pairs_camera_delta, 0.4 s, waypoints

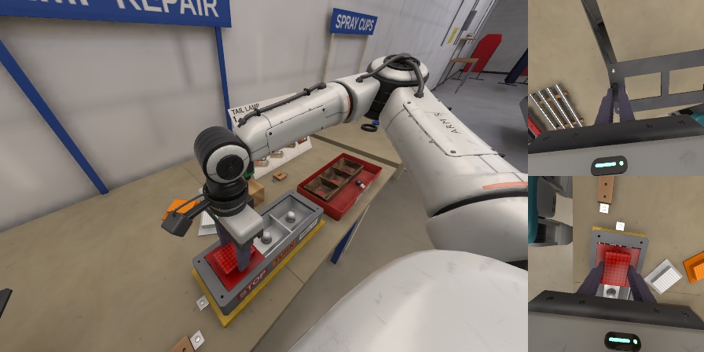R -66 174 397, -4 78 62, -69 -47 55, 55. L -635 293 59, 0 80 61, 85 -32 42, 11. Base. Camera 474, 0 -80 -61

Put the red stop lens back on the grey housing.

R: position x=-1 y=+3 z=+4 rotation rx=-1.5 ry=+0.9 rz=-1.2 grip=-6 | L: position x=+0 y=+0 z=+0 rotation rx=+0.2 ry=+0.2 rz=-0.2 grip=-11 | base forward=+0 left=+0 turn_left=+0.0
